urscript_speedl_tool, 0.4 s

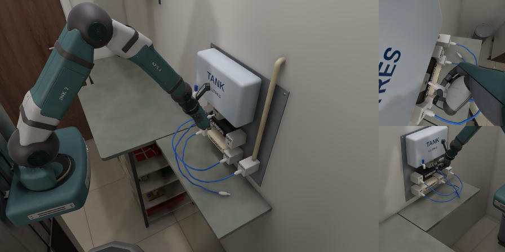R 70 650 804, 23 56 79, 33 72 -61, 2, tips 20 34 107, 18 57 108, 7 45 62. Camera 1775, 0 65 76, 100 0 0

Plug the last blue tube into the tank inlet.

speedl(in_tool([0.000, 0.000, 0.000, 0.00, 0.00, 0.00]), a=5)
rq_move(255)
set_thumb([0.000, 0.000, 0.000])
set_index([0.000, 0.000, 0.000])
set_middle([0.000, 0.000, 0.000])
